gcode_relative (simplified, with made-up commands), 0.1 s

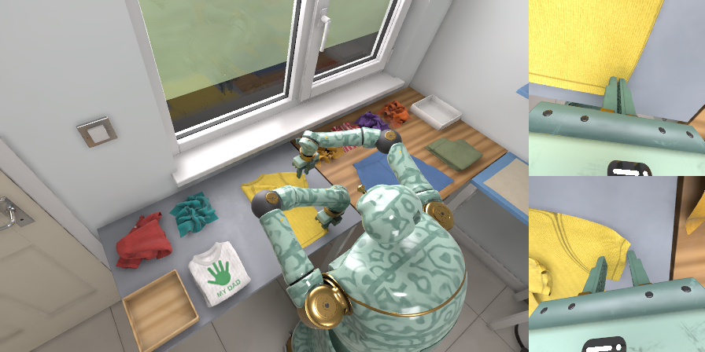R 628 -138 37, 0 0 -100, -1 -100 0, 34. L 379 -61 14, 0 0 -100, 0 -100 0, 2. Base. Camera 90 499 1049, 48 -38 -79, -56 -83 5

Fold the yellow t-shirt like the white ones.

T1 G91 G1 X0.1 Y1.8 Z-5.2
T2 G91 G1 X0.0 Y0.0 Z0.0 A0.0 B0.0 C0.0 S1.1
